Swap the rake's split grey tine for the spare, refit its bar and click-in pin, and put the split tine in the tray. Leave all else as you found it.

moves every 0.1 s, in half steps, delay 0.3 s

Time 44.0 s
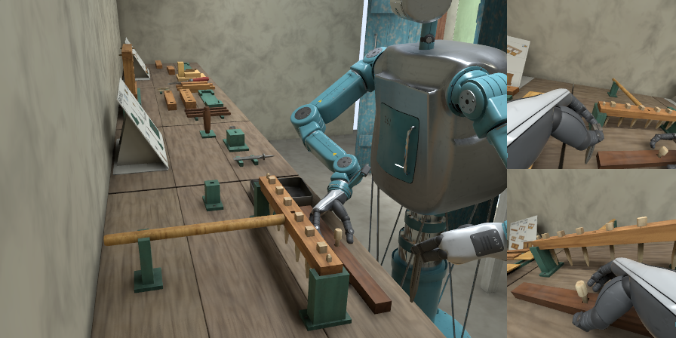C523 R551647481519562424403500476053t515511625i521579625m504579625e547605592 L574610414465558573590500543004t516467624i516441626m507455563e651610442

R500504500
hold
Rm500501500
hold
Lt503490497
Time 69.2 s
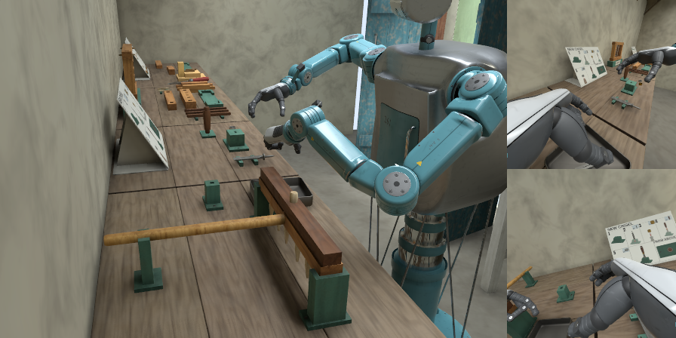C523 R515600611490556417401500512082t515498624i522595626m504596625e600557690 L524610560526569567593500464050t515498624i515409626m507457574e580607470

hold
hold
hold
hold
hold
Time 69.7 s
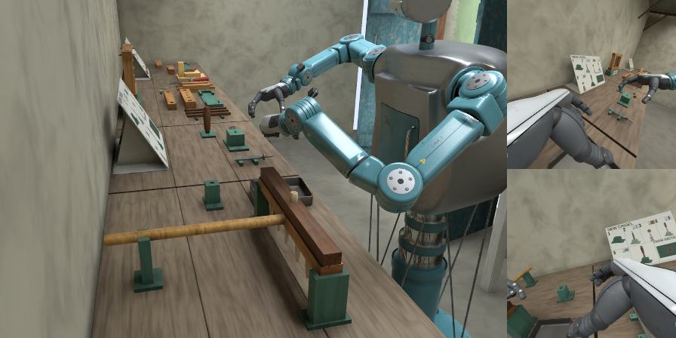C523 R515600611490556417401500512082t515498624i522595626m504596625e600557690 L522602556529562573593500464050t515498624i515409626m507457574e580606469

hold
L500500500501500501500
hold
hold
hold
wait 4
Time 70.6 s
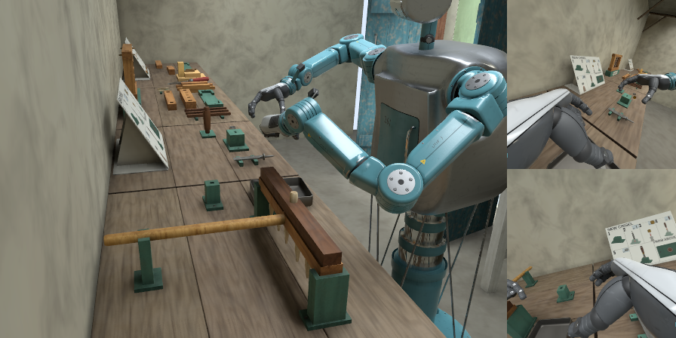C523 R515600611490556417401500512082t515498624i522595626m504596625e600557690 L522602556528562573593501464050t515498624i515409626m507457574e580606469

hold
hold
hold
hold
hold
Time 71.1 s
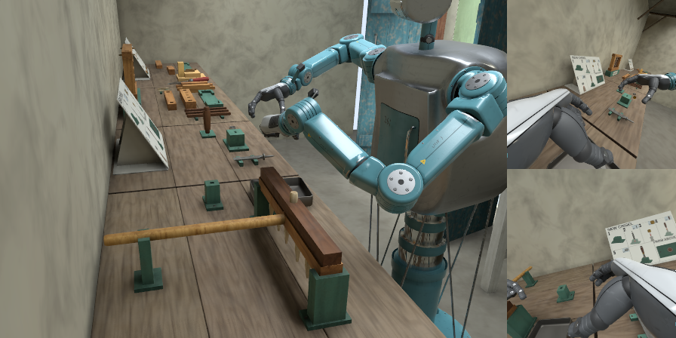C523 R515600611490556417401500512082t515498624i522595626m504596625e600557690 L522602556528562573593501464050t515498624i515409626m507457574e580606469

done
